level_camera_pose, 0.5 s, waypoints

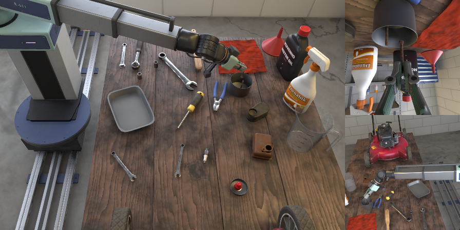R 292 822 845, 70 66 27, -36 -1 93, 4. Base. Camera 1666, 2 80 59, 100 -2 0
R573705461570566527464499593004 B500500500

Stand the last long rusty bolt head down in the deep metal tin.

R573718461569566528464498593000
